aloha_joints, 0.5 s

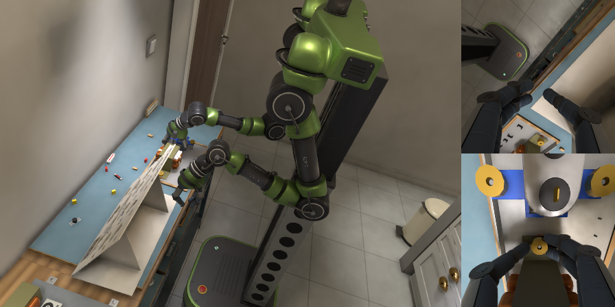R joints -24 -6 108 -13 -64 -159, 460 -76 52, 0 0 -100, -100 -9 0, 21, tips 0 -21 145, 12 17 147, -12 18 146. L joints 1 -35 144 -21 -74 -147, 290 263 141, 0 -1 -100, 82 57 0, 14, tips 0 16 145, 12 -15 146, -12 -15 147. Torso joints 738. Base. Camera 132 1035 1021, 6 -78 -62, -95 -24 21
[0.021, -0.616, 2.509, -0.373, -1.300, -2.557, 0.11, 0.000, 0.016, 0.145, 0.012, -0.015, 0.146, -0.012, -0.015, 0.147, -0.420, -0.113, 1.888, -0.235, -1.112, -2.780, 0.17, 0.000, -0.021, 0.145, 0.012, 0.017, 0.147, -0.012, 0.018, 0.146, 0.738, 0.000, 0.000, 0.000]

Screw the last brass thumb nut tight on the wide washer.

[0.022, -0.617, 2.509, -0.372, -1.299, -2.558, 0.11, 0.000, 0.016, 0.145, 0.012, -0.015, 0.147, -0.012, -0.016, 0.147, -0.420, -0.113, 1.887, -0.236, -1.111, -2.778, 0.00, 0.000, 0.014, 0.125, 0.012, -0.014, 0.131, -0.012, -0.012, 0.131, 0.738, 0.000, 0.000, 0.000]
